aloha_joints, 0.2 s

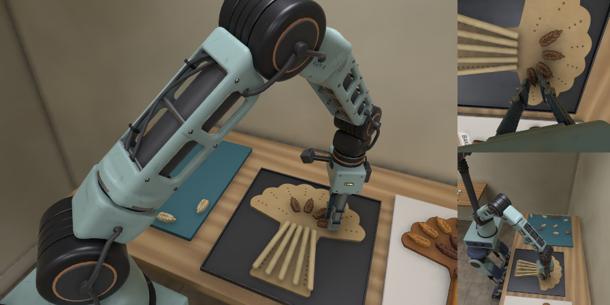R joints 43 41 16 97 -15 44 -131, 478 -271 41, 1 0 -100, 93 36 1, 24. Torso joints 385. Base. Camera -148 -301 674, 72 35 -60, 43 -90 -1
[0.753, 0.717, 0.281, 1.691, -0.259, 0.762, -2.285, 0.17, 0.385, 0.000, 0.000, 0.000]

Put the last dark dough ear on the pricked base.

[0.756, 0.679, 0.290, 1.692, -0.246, 0.799, -2.281, 0.17, 0.385, 0.000, 0.000, 0.000]
